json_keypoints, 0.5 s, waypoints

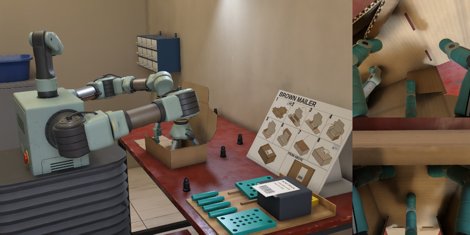R 527 51 8, 0 1 -100, -86 51 0, 55, tips 0 -36 137, 32 17 137, -31 18 137. L 527 200 59, 0 0 -100, 1 100 0, 97, tips 0 56 146, 49 -30 147, -48 -29 147. Base. Camera -209 -1326 604, 44 86 -26, 88 -47 -3
{"right": {"points": [526.9, 50.5, 127.8, 559.4, 31.8, 7.7, 494.6, 70.4, 7.8], "thumb": [0.0, -35.5, 136.7], "index": [31.5, 17.4, 137.1], "middle": [-30.9, 17.6, 137.3]}, "left": {"points": [527.0, 199.5, 179.0, 527.8, 258.0, 59.0, 526.1, 141.2, 58.9], "thumb": [0.0, 55.9, 146.5], "index": [48.8, -29.6, 146.6], "middle": [-48.3, -28.8, 146.7]}, "base": [0.0, 0.0, 0.000]}

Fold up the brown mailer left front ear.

{"right": {"points": [526.1, 50.6, 111.8, 559.3, 30.8, -8.1, 493.1, 69.7, -8.3], "thumb": [0.0, -35.8, 138.0], "index": [31.5, 19.5, 140.1], "middle": [-32.9, 17.1, 140.2]}, "left": {"points": [529.2, 260.8, 202.9, 529.2, 303.6, 82.9, 528.7, 217.8, 83.0], "thumb": [0.0, 50.1, 146.4], "index": [43.4, -25.5, 146.4], "middle": [-43.7, -25.0, 146.4]}, "base": [0.1, -0.6, 0.000]}
